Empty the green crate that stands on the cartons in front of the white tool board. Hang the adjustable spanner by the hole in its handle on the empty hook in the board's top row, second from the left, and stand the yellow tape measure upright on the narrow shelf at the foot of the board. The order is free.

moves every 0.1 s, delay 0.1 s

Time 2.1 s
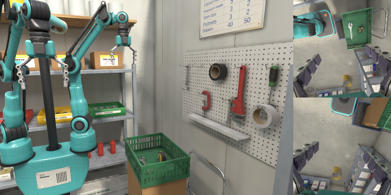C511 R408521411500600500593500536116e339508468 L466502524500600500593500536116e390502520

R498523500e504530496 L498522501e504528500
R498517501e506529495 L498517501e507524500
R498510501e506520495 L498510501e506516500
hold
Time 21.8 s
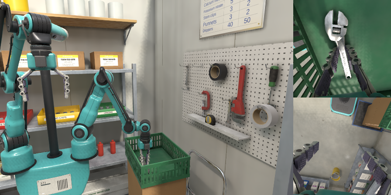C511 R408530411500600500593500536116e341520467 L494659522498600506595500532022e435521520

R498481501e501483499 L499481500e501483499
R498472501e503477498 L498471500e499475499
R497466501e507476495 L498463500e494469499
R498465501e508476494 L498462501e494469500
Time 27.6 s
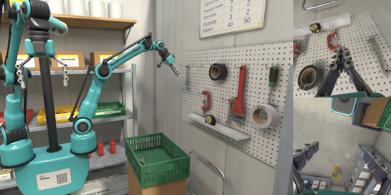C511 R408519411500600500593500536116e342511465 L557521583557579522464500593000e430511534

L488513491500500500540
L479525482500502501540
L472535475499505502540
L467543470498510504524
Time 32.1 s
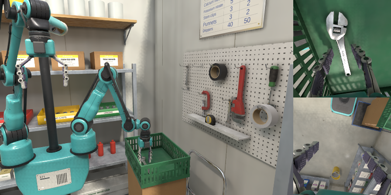C511 R408519411500600500593500536116e342511465 L495657522498600506595500532053e443516520

L498503500
hold
hold
hold
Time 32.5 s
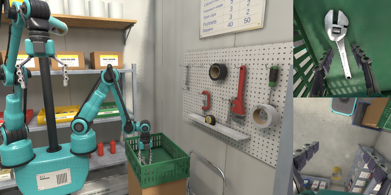C511 R408519411500600500593500536116e342511465 L494660522498600506595500532053e446518520

L499498501500500500460
L499498501500500500460
L499498501500500500460
hold
L498499500500500500460
L499500500500500500478
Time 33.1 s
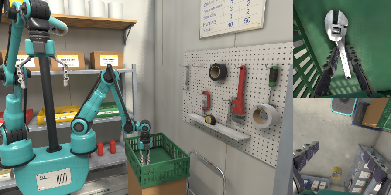C511 R408519411500600500593500536116e342511465 L494660522498600506595500532022e446517520

hold
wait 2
L499499501
hold
R498496501e501498499 L499496501
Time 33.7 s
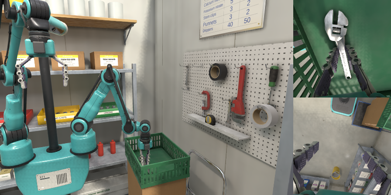C511 R408519411500600500593500536116e342511465 L494660522498600506595500532022e446518520

R498490501e501492499 L499490501e502492499
R498481501e502483499 L499481501e502483499
R498473501e503477498 L499472500e500475499
R497470501e502473498 L498468500e500472499
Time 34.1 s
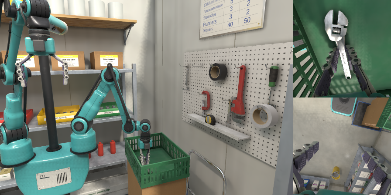C511 R409516411500600500593500536116e343507465 L495657522498600506595500532022e446513520

R497473501e500474500 L498471500e501474499
R498482501e500481501 L499480501e503483499
L499489501
hold
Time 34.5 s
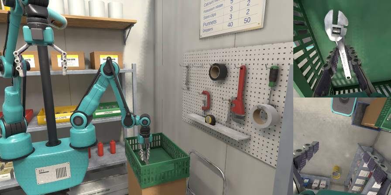C511 R408508411500600500593500536116e342500466 L494649522498600506595500532022e446507520

hold
hold
hold
L498488500
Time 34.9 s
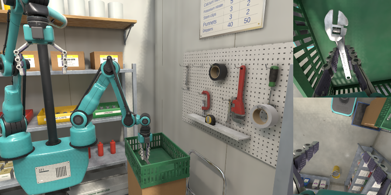C511 R408508411500600500593500536116e342500466 L495649522498600506595500532022e446506520

L499476500
L499458501
L499443501
L499432502499498500500
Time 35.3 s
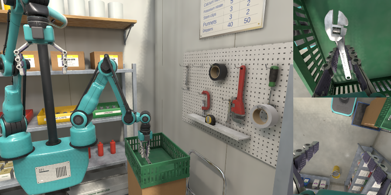C511 R409508411500600500593500536116e342500466 L495643522497600506595500532022e440503520

L500427503498495499500
L503428507496489498500
L506431510494484496500
L509436514492480495500
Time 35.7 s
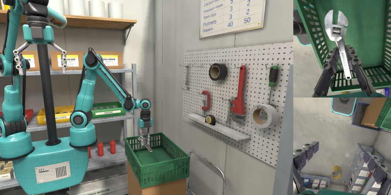C511 R408508411500600500593500536116e342500466 L495621523498600504593501536022e419494521

L511442516491478494500
L513446519491476494500
L516449522491476493500
L519451525492476493500
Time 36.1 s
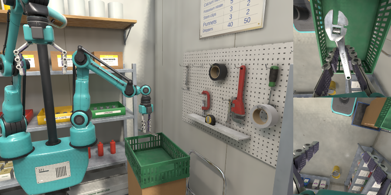C511 R408508412500600500593500536116e342500465 L499602527503600495582500557022e404492522

L521453528493476492500
L523455531493476492500
L525456533494476491500
L526457535494477491500
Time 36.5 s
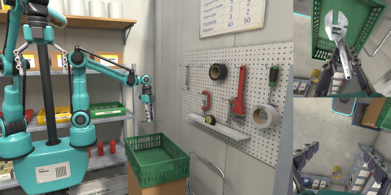C511 R408508411500600500593500536116e342500465 L506587536513598488564501577022e399492521

L527457535495477491500
L527457536496476490500
L527457536496476490500
L526457536497476489500
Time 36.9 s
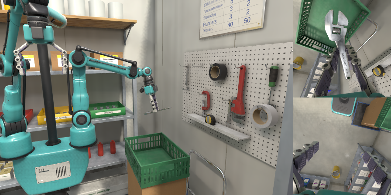C511 R408508412500600500593500536116e342500465 L515574547526596487542501591022e399492522

L526456536497477489500
L527456536498476489500
L527457535499476489500
L528457534500476488500
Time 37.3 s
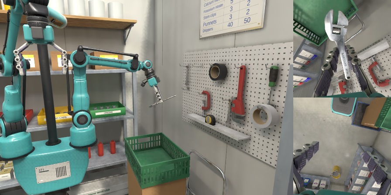C511 R408508411500600500593500536116e342500465 L524561558539592492517501599022e400492522

L529457533501477488500
L531457531501477488500
L532456530502477489500
L536454529502477489500
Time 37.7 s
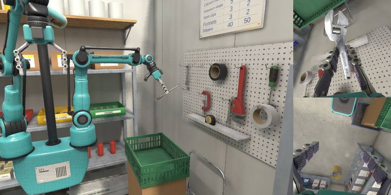C511 R408508411500600500593500536116e342500465 L534547569551586504491501600022e403492523

L540451529503480490500
L543451527502485492500
L542453524502491495500
L535461519501495497500
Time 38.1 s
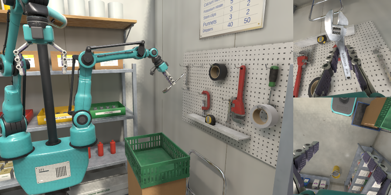C511 R408508411500600500593500536116e342500465 L547533578557580519468501595022e412493527

L526470513
L514481508
hold
hold
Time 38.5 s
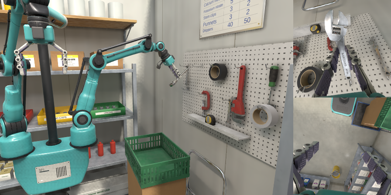C511 R409508412500600500593500536116e342500466 L558522583557579522464501593022e425497532

hold
hold
hold
L501495501
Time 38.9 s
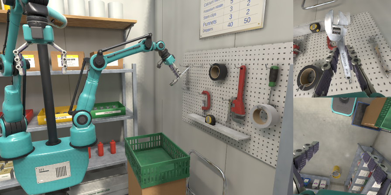C511 R408508411500600500593500536116e342500465 L558522583558579522464501593022e425497532

L503490502
L506485503
L509482505
L510480505
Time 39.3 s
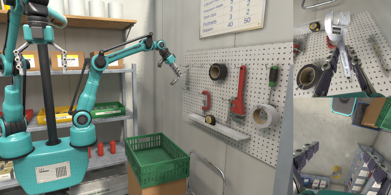C511 R408508411500600500593500536116e342500465 L559520584557579522464501593022e427498533

L511480506
L510484505
L509490505
L507497504
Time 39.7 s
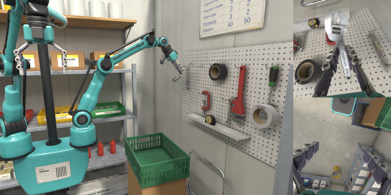C511 R408508412500600500593500536116e342500466 L563515585557579522464501593022e435502536

L505503503
L503506503
L502508502
L504509503501500497500
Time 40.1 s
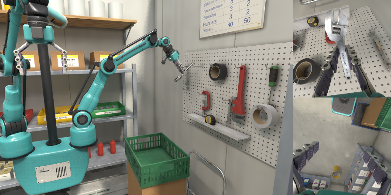C511 R408508411500600500593500536116e342500466 L566515586558579522464501593022e438503537

L505512504503500493500
L507513504504500490500
L507513504505500487500
L507512504505500486500
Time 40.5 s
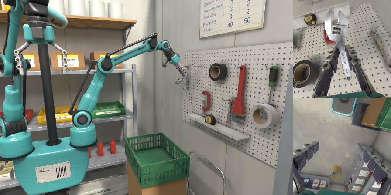C511 R409508412500600500593500536116e342500465 L568520587562575524464500593022e433501535

L508512505506500485500
L509511506506500485500
L511510506506500484500
L512509506506500484500
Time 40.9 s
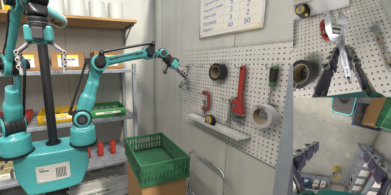C511 R408508411500600500593500536116e342500465 L572525589575560529464500593022e425497532

L513508506506500483500
L515507507506500483500
L517506508507500483500
L520506509507500483500
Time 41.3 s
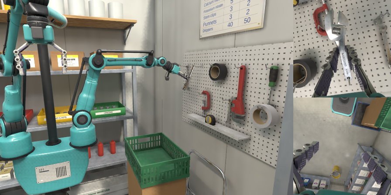C511 R408508411500600500593500536116e342500465 L577528590583545532464501593022e423496531

L522505510507500482500
L523505510507500481500
L523504511507500482500
L519503509506500485500
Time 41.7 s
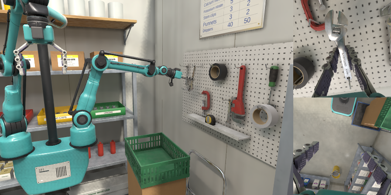C511 R408508411500600500593500536116e342500465 L585531593591522535464500593022e430499534

L515503508504500489500
L508501505502500493500
hold
hold
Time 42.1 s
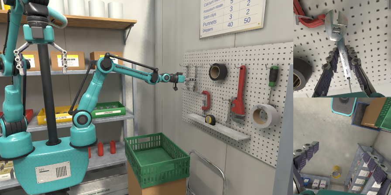C511 R408508411500600500593500536116e342500466 L591532595593508536464500593022e435502535

hold
hold
L499498501500500500500
hold
hold
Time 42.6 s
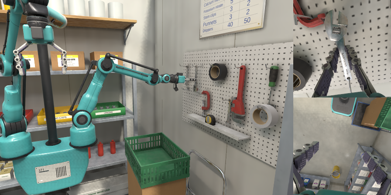C511 R408508411500600500593500536116e342500465 L591532595593508536464501593022e435502536

L498498501
L498499501500500500538
hold
hold
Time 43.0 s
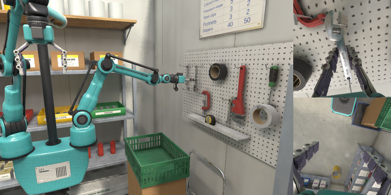C511 R408508411500600500593500536116e342500465 L591532595593508536464501593042e435502536

hold
hold
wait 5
L497497502500500501500
hold
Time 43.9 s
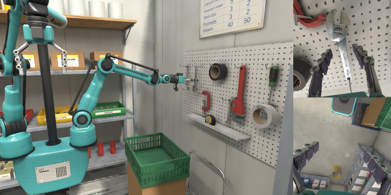C511 R408508411500600500593500536116e342500465 L591533595593508536464501593060e435502536

hold
hold
hold
L491498498
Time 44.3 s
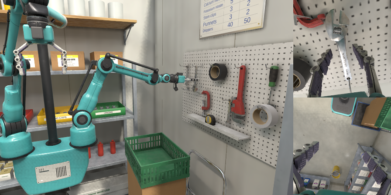C511 R408508411500600500593500536116e342500465 L591532596593509536464500593060e435501536

L483499495
L469499490
L457498485
L447498481
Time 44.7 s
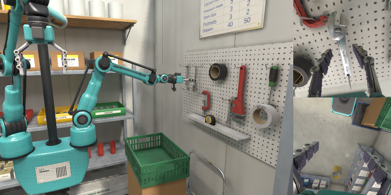C511 R409508412500600500593500536116e342500465 L585533593593509536464500593060e431500534

L443497479
L443498479
L447498481
L457499485
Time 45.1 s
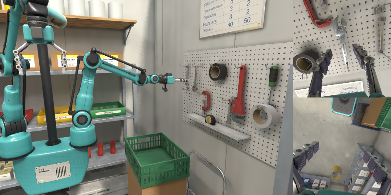C511 R408508411500600500593500536116e342500465 L568532587593509536464500593060e416494528

L469499490
L482499495
hold
hold
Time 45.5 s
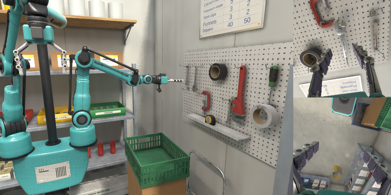C511 R408508411500600500593500536116e342500465 L558532583593509536464500593060e406492524

hold
hold
hold
hold
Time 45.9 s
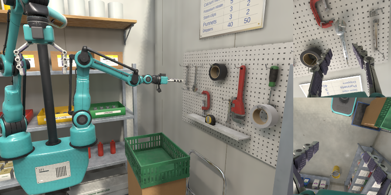C511 R408508411500600500593500536116e342500465 L558532583593509536464500593060e406492524

hold
L498498501
hold
hold
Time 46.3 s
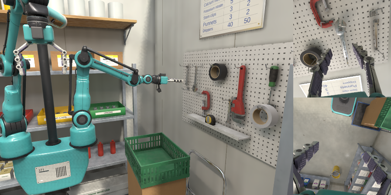C511 R408508411500600500593500536116e342500465 L558532583593509536464500593060e406492524

hold
hold
hold
hold
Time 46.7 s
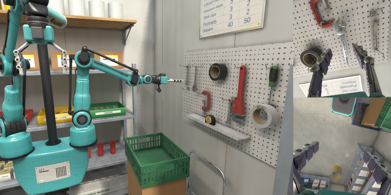C511 R408508411500600500593500536116e342500465 L558532583593509536464500593060e405492524

done
